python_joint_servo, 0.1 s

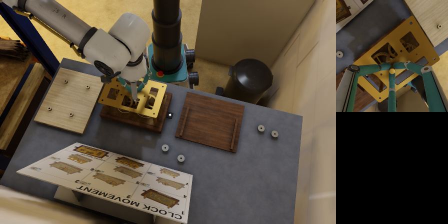R joints 94 38 -115 94 -90 72 54, 501 -152 111, -2 -8 -100, -100 -2 2, 8, tips 0 -10 199, 8 5 199, -11 6 199. Torso joints 522. Base. Camera 893 -77 872, -38 3 -93, 9 100 0
arm.servo_j([1.636, 0.655, -2.005, 1.632, -1.572, 1.251, 0.950])
arm.gripper.move(0.008)
arm.move_thumb(0.000, -0.010, 0.199)
arm.move_index(0.008, 0.005, 0.199)
arm.move_middle(-0.011, 0.006, 0.199)
torso.move(0.522)
base.move(0.000, 0.000, 0.000)

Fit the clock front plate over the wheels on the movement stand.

arm.servo_j([1.621, 0.671, -1.996, 1.620, -1.551, 1.238, 0.921])
arm.gripper.move(0.007)
arm.move_thumb(0.000, 0.004, 0.193)
arm.move_index(-0.013, -0.005, 0.190)
arm.move_middle(0.009, -0.007, 0.190)
